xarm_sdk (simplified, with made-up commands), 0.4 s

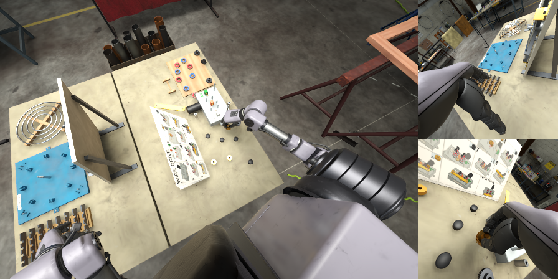R 376 -343 83, 0 -1 -100, 80 60 0, 12, tips 14 33 124, 22 62 127, 5 59 123, -11 40 59, -27 38 54. L 379 393 287, 0 0 -100, -78 -63 0, 96, tips 15 12 123, 26 -105 124, 5 -106 125, -16 -106 122, -40 -102 103. Base. Camera 199 -35 842, 24 -21 -95, -66 -75 0
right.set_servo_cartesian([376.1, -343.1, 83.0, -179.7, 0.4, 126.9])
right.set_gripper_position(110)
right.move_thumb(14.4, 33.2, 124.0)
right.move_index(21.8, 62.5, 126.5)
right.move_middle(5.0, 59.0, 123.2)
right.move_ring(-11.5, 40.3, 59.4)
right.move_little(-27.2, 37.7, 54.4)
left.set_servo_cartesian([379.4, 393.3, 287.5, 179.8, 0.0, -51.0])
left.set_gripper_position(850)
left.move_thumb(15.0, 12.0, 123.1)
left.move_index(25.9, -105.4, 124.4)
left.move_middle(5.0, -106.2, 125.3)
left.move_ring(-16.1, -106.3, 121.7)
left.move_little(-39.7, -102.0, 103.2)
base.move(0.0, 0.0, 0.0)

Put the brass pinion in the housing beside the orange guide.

right.set_servo_cartesian([446.1, -358.9, 131.4, -180.0, 0.2, 109.9])
right.set_gripper_position(0)
right.move_thumb(16.6, 50.9, 117.9)
right.move_index(20.8, 46.6, 121.1)
right.move_middle(5.0, 53.7, 121.0)
right.move_ring(-11.5, 41.3, 56.4)
right.move_little(-27.1, 38.7, 52.4)
left.set_servo_cartesian([379.8, 393.5, 287.3, 179.7, 0.0, -51.1])
base.move(0.0, 0.1, 0.0)
